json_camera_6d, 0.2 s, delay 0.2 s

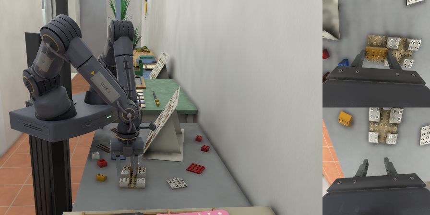R -123 225 1051, -4 96 29, 98 -1 19, 46. L -112 223 1228, 5 96 29, 2 29 -96, 62. Base. Camera 619, 4 -96 -29
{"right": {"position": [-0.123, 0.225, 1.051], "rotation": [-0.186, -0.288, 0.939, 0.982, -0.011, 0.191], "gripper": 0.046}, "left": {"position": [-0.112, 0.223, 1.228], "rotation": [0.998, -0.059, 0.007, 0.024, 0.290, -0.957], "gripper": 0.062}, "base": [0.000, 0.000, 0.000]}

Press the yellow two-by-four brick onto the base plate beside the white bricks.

{"right": {"position": [-0.123, 0.225, 1.051], "rotation": [-0.186, -0.288, 0.940, 0.982, -0.010, 0.191], "gripper": 0.046}, "left": {"position": [-0.112, 0.234, 1.231], "rotation": [0.998, -0.059, 0.007, 0.024, 0.289, -0.957], "gripper": 0.053}, "base": [0.000, 0.000, 0.000]}
